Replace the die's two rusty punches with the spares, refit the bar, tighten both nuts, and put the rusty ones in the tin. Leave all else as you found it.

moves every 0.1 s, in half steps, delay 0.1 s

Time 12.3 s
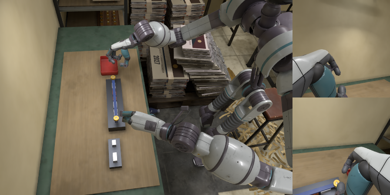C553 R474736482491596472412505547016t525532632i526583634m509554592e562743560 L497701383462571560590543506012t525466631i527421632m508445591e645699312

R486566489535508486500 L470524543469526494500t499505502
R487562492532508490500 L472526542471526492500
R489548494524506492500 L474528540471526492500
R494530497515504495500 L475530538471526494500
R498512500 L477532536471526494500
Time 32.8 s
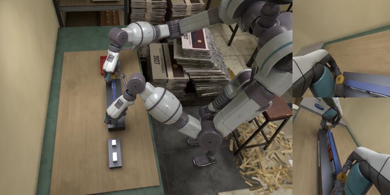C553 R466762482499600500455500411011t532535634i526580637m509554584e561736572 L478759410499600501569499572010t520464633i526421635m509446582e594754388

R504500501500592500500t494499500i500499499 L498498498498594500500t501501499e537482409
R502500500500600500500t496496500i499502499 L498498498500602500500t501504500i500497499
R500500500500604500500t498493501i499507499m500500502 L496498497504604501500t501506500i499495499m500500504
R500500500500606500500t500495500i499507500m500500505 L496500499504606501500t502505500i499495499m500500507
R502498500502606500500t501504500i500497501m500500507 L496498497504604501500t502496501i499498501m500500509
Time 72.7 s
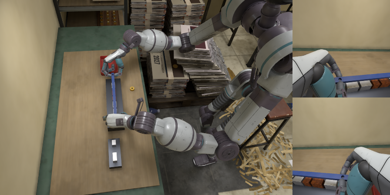C553 R469756481504579438400502495002t524541632i528571635m509556579e587759569 L479753412487579560598500521002t524459633i527428635m508445579e617762377

R609488514 L608488512
R604512511 L604512511e590528499
R584550510 L582548509502502498500
R551580508 L552578506
R520594502 L522594502
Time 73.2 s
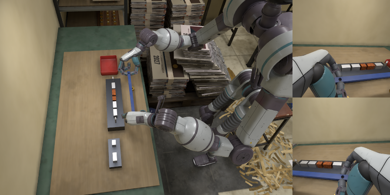C553 R492758483504579439400501496002t524541633i528571635m509556579e603763577 L501755414487579560598500521002t524459633i527428635m508445579e635768377

R502582500 L504584501
R498558500 L500560498
R500530500 L500530498
R502512500 L502512500
hold
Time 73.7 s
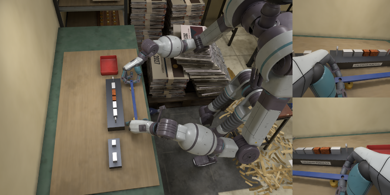C553 R495776483505579438400502495002t524541633i528571635m509556579e612767577 L504773415488579561598499521002t524459633i527428635m508445579e644770379

hold
hold
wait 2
R500500500
hold
L500500500
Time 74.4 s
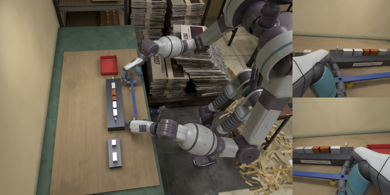C553 R495777484505579438400502495002t524541633i528571635m509556579e612767577 L504773415488579561598499521002t524459633i527428635m508445579e645771379

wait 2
R502506500 L500506500
R502514500500502500500 L500514500500502500500
R502516500 L500516500
R500510500 L500510500
R500506500 L500506500
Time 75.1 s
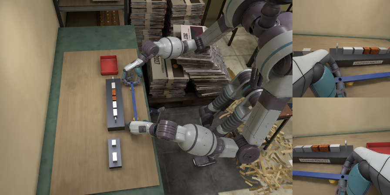C553 R495779484504579438400502496002t524541633i528571635m509556579e614767576 L504776415488579561598499520002t524459633i527428635m508445579e645771379

hold
R502502500
L500500500
hold
Rt502509497i501491496m500500499
Rt502507497i501493497 Lt501493498i501507497
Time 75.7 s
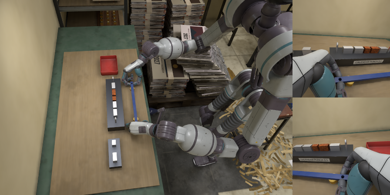C553 R495780484504579438400502496002t524541632i528571635m509556579e614767576 L504777415488579561598499520002t524459633i527428635m508445579e645771380

R500502500498500500500t500502499i500498499m501500500 L500500500498500500500t500498499i500502499
Rt499500500i501500500m500500501 Lt500501500i500499500
R500500500t499499500i500501500
R500498500502500500500t500499500 L500498500502500500500t500501500i500499500
R498488500i500501500 L500488500
R498472500t500497500i500503500 L500474500t500503500i500497500
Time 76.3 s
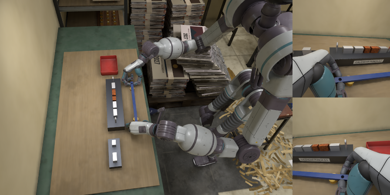C553 R495780484504578438400502496005t524539633i528573635m509556579e614767576 L504777415488579560598499520005t524461633i527427635m508445579e645771379

R500444500t500493501i499509499m500499504 L498446500t500507500i499491500m500501504
R502424500t500492501i498510500m500499508 L498424500t500508500i499490500m500501508
R500412500t500496500i498507500m500498509 L498410500t500504500i499493500m500501511
R500414500t500500499m500500507 L500416500m500500508e463488489
R500436500t500502500m500500505 L500436500t500499500m500500506
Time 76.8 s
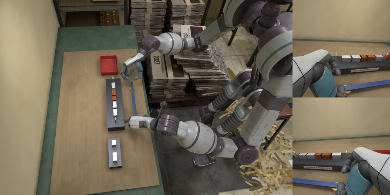C553 R495765484504579438400502496016t524531633i526583635m509554587e609765577 L504762415488579561598500520016t524468633i526417635m508446586e640769376

R500460500t500501500m500500504 L500460502
R500482500m500500503 L498482500m500500502
hold
L500500500
Lm500500501
